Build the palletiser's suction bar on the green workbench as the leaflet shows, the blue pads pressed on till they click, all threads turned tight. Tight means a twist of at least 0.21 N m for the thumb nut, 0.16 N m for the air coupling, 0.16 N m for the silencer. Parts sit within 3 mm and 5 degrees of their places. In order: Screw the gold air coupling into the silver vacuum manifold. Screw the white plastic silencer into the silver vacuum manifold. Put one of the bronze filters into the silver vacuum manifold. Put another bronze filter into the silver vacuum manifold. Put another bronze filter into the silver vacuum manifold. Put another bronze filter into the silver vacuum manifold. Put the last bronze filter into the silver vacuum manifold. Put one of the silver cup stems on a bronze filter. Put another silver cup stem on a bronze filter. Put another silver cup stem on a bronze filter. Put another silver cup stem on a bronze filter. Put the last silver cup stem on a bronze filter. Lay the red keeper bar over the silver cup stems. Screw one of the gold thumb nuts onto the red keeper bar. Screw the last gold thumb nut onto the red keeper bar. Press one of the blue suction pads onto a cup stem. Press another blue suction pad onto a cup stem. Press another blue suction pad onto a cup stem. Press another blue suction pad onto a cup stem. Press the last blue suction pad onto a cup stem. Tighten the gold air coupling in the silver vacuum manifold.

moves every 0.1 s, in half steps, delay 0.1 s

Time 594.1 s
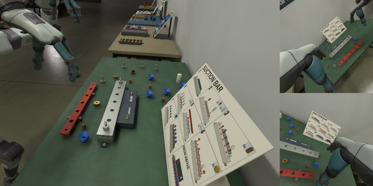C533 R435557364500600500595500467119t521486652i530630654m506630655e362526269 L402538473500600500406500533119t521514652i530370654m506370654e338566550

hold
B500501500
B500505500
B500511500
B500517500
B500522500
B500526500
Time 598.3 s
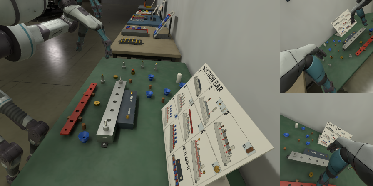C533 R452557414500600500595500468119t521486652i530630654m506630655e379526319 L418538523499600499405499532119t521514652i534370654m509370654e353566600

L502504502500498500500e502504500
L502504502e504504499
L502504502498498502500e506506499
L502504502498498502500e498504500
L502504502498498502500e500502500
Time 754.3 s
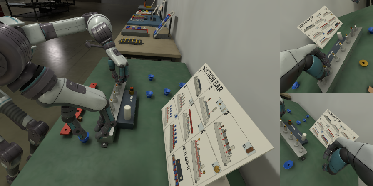C533 R471580324500600500595500530018t521539653i534577654m509577654e343557278 L475605438502600498416503555005t521456653i534430655m509433654e412555562

Lt500505500i500495500m500494500
Lt500507499i500492499m500489499
Lt500505500i499493500m500491500
Rt500499500i500502500m500502500 L500498500t500502500i499497500m500495500
R496502510500502500500t500495500i500505500m500505500 L500488500t500499500e498488500
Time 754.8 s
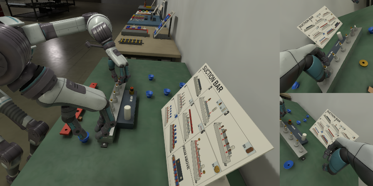C533 R471580324500600500595500530018t521539653i534577654m509577654e343557278 L475605438502600498416503555020t521463653i534422655m509422654e412555562

R490504521500504500500t500492500i500508500m500508500 L500474500502502500500i500501500m500501500
R481508539500506500500t500489500i500510500m500510500 L498454502502506500500t500499500
R474512554500508500500t500491500i500509500m500509500 L497436504500510500500
R467520573500508500500 L491428527500510500500
R462522587500508500500 L480430557502510502500e461488540
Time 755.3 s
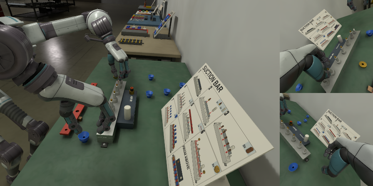C533 R466583333500600500597500525041t521527653i534589654m509589654e342558278 L474594439502600498419503559018t521462653i534423655m509423654e410551563

R459524594500508500500 L469446584502510502500e443500557
R457524596500510500500 L465462597502510502500e431514569
R457526594502510502500 L464478603502510502500
R459526592502508502500 L462486603502510502500
R460528590500508502500 L464492599502510502500
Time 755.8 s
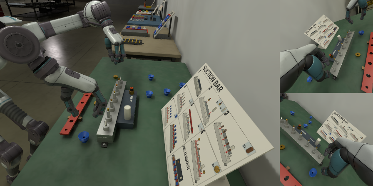C533 R455589358500600500599500517044t521526653i534591654m509591654e345557279 L466583462501600499425502566018t521461653i534423655m509423654e392555580

R459528592500508500500e529492517 L468494592502510502500
R457530592500508500500e535490522 L472498580502510502500
R457530592502510500500e540498525 L476500565502510502500
R460532590502510502500e547500531 L484500544502508502500
R460536588500508502500e551496535 L491502527502506502500
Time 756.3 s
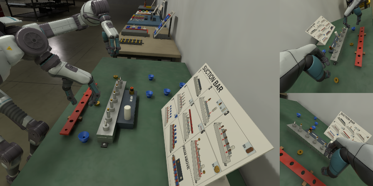C533 R445597383501600500600499508044t521526653i534591654m509591654e355556285 L458582483501600499431501573018t521461653i534423655m509423654e377563590

R463536585500508500500 L496502513502504502500
R466536577500508500500
R471534564500508502500
R477532549500508502500
R487526530500508500500
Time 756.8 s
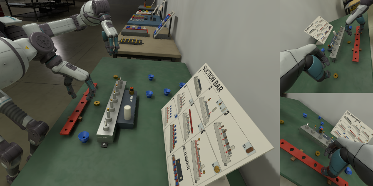C533 R436607403500600500600500500044t521526653i534591654m509591654e367558295 L457582486500600500433500574018t521461653i534423655m509423654e376563591

R493520517500506500500 L500500500
R497512506500504500500e507496507
Re502496502
hold
hold
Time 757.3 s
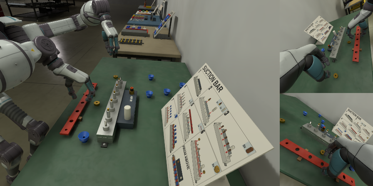C533 R434610406500600500600500496044t521526653i534591654m509591654e369558297 L457582486500600500433500574018t521461653i534423655m509423654e376563591

R500520502t501501500m500499500
R500538502t501504500i500496500m500496500
R500540502t500505500m500495500
R500528500i500496500m500495500
R500518500t500503500i500496500m500495500
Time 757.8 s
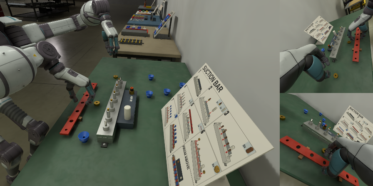C533 R434617406500600500600500496037t521530653i534587654m509587654e370563297 L457582486500600500433500574018t521461653i534423655m509423654e376563591

R500510500t500503500i500496500m500495500e500500500
R500506500i500496500m500495500
R500504500t500498500i500496500m501500500
Rt500503500i499499500m500498499
Rt501511498i499496499m500494498
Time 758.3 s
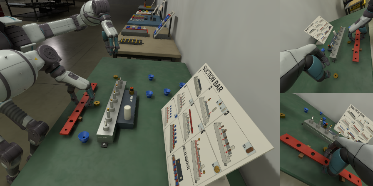C533 R435619406500600500600500496032t521530653i534583655m509583655e370563297 L457582486500600500433500574018t521461653i534423655m509423654e376563591

Rt502520496i499493498m499491497
Rt502520494i499492497m499490496
Rt502521494i499490497m499489496
hold
R500500500t502520495i499490498
hold
R502498500
R506488499
R514474498
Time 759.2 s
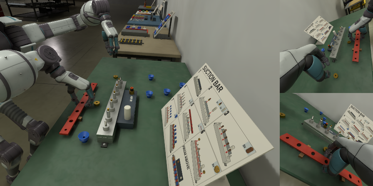C533 R435619406500600500600500496028t521533653i534582654m508582654e370563297 L457582486500600500433500574018t521461653i534423655m509423654e376563591

R531456499
R545442498e508466512
R563432497e513462519
R578426495e516462523
R586428497e521470528
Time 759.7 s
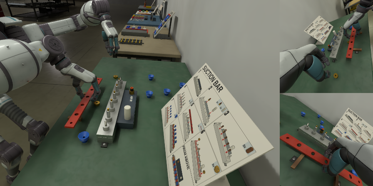C533 R446606405500600500600500496028t522533653i534582654m508582654e373555301 L457582486500600500433500574018t521461653i534423655m509423654e376563591

R588434495e523474530
R588446495e526478535
R584458496e525482533
R569480498e520492526
R551502497 Le502502500
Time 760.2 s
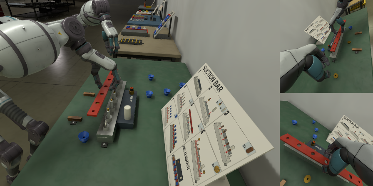C533 R469591404499600500600501496028t522533653i534582654m508582654e380550309 L457582486500600500433500574018t521461653i534423655m509423654e376563591

R529512497
R511520498
hold
R500502500
hold
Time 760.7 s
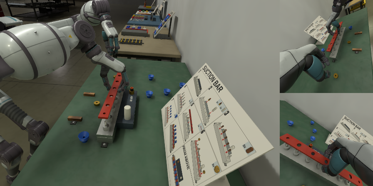C533 R474594404500600500600500496028t522533653i534582654m508582654e381552310 L457582486500600500433500574018t521461653i534423655m509423654e376563591

hold
R498502502
R497502504502498498500t501520495
R498504502
R498506500
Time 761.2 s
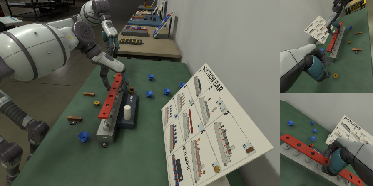C533 R474595405500600501600500497028t521533653i534582654m508582654e381553310 L457582486500600500433500574018t521461653i534423655m509423654e376563591

R500514500
R500518500
R500518500
R500514500
R498508500
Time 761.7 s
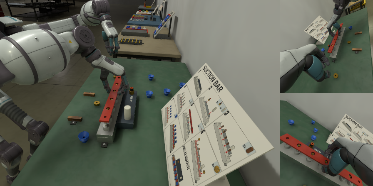C533 R474599405500600501600500497028t521533653i534582654m508582654e381556309 L457582486500600500433500574018t521461653i534423655m509423654e376563591

hold
R500500500
hold
hold
hold
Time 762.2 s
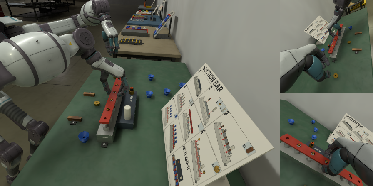C533 R474600405500600501600500497028t521533653i534582654m508582654e381557309 L457582486500600500433500574018t521461653i534423655m509423654e376563591

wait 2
R500502500502500500500
R500508500e498500498
R500510500
R500508500
R498510500
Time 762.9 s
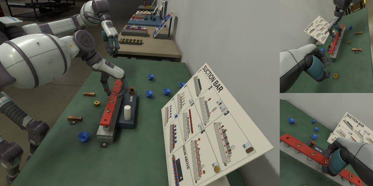C533 R474602405500600502600500497028t521533653i534582654m508582654e381557309 L457582486500600500433500574018t521461653i534423655m509423654e376563591

R498510500t500521494m500490497
R500510500
R500508500
R500510502
R500510500
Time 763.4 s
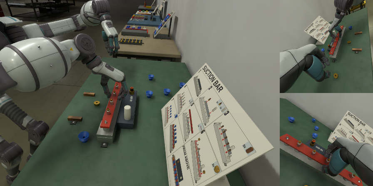C533 R474605405500600502600500497028t521533653i534582654m509582655e381559309 L457582486500600500433500574018t521461653i534423655m509423654e376563591

R500512500
R500514500
R502500500
hold
R500500500
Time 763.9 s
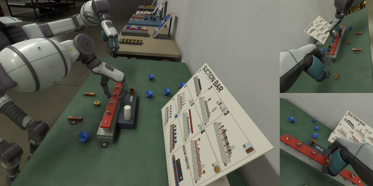C533 R474606405500600502600500497028t521533653i534582654m509582655e381560309 L457582486500600500433500574018t521461653i534423655m509423654e376563591

hold
hold
hold
R500494502500498502500
R500490502
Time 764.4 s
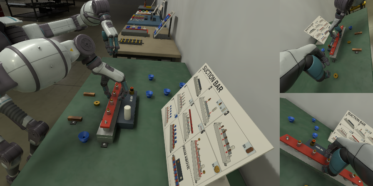C533 R474605405500600502600500497028t521533653i534582655m509582655e381559309 L457582486500600500433500574018t521461653i534423655m509423654e376563591

R500490500
hold
R500496500
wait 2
R500500500
R500502500498500500500
